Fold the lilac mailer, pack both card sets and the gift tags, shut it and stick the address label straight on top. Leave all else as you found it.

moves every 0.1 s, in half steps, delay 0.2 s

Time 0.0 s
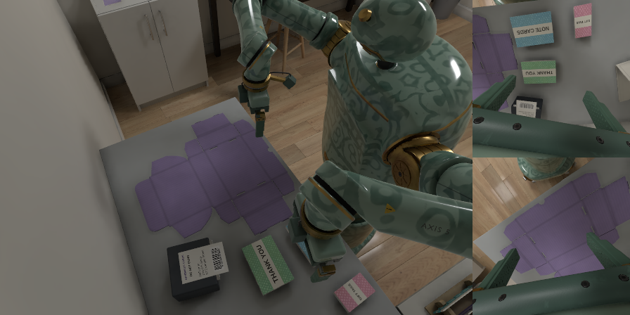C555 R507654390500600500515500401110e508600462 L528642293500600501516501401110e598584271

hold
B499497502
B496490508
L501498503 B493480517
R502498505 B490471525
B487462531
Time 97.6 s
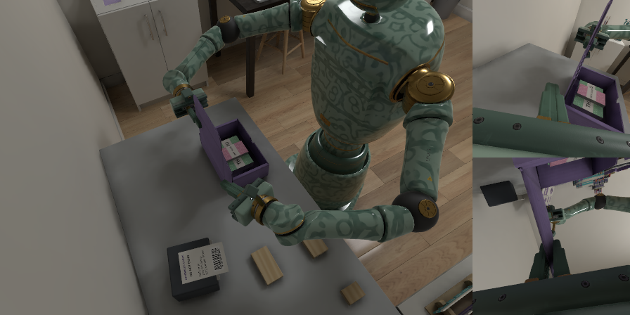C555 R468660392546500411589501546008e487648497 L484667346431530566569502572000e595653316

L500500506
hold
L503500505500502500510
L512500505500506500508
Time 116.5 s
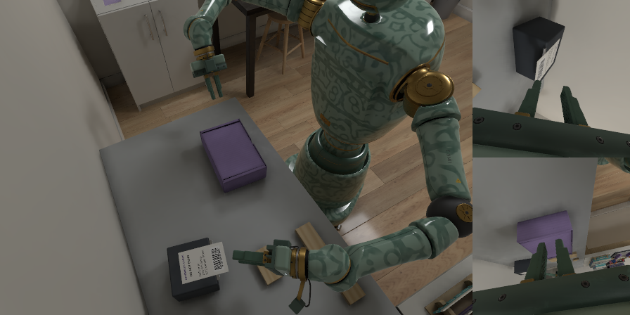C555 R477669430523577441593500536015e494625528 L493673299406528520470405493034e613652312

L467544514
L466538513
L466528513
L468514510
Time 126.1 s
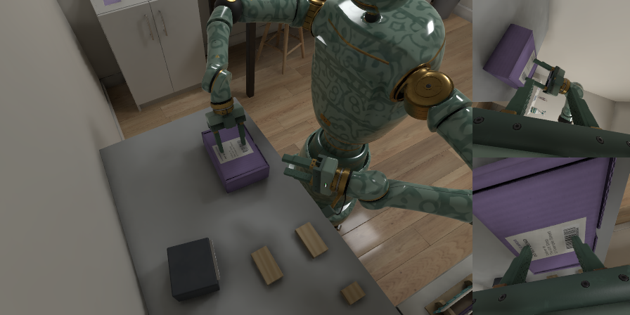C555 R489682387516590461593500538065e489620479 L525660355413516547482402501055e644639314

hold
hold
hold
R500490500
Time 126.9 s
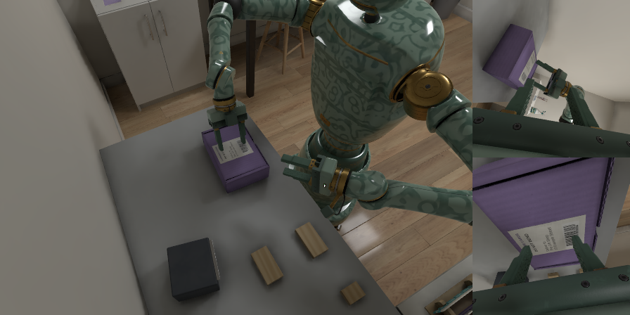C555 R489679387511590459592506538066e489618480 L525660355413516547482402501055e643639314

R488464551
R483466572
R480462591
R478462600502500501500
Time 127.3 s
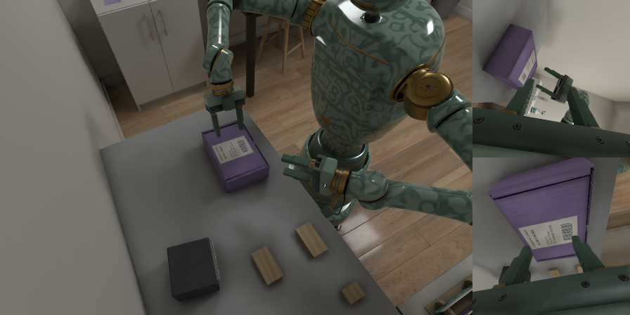C555 R487670395510590458592507538066e489613487 L525660355413516547482402501055e643639314

R477460601e516478592
R478462597
R482464589
R485472574
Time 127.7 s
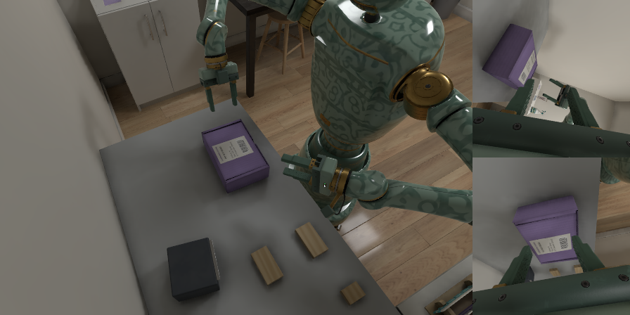C555 R483662415510590458592508538066e491609506 L525660355413516547482402501055e643639314

R488480551
R495490525
hold
hold
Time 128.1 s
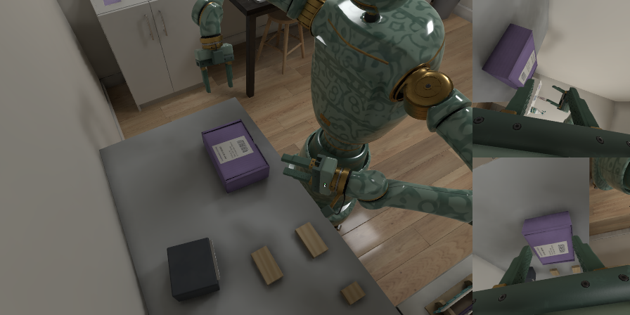C555 R480657429510590458592507538066e494609520 L525660355413516547482402501055e643639314

hold
R500500503
hold
hold
hold
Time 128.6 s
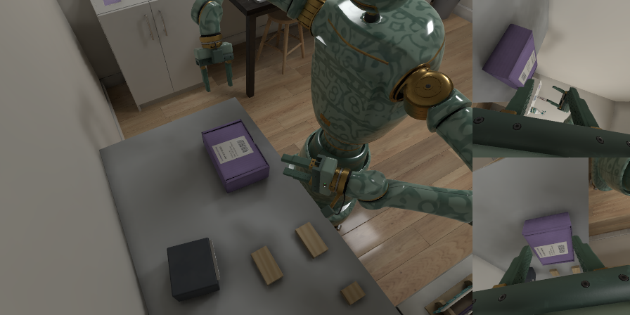C555 R480657429510590459592507538066e494609521 L525660355413516547482402501055e643639314

hold
hold
hold
hold
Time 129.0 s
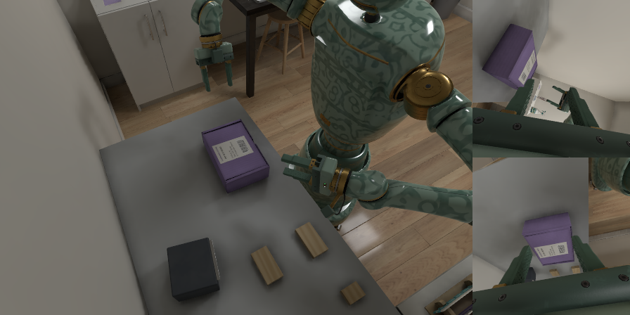C555 R480657429510590459592507538066e494609521 L525660355413516547482402501055e643639314

hold
hold
hold
hold
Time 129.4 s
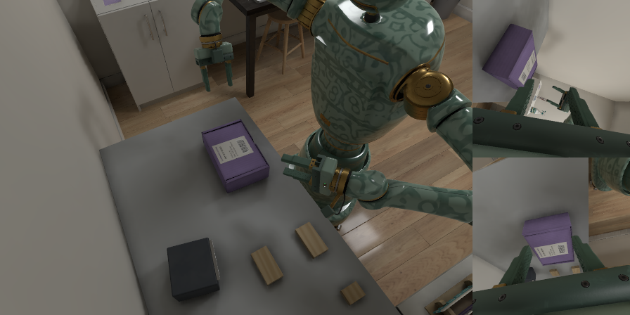C555 R480657429510590459592507538066e495609521 L525660355413516547482402501055e643639314

done
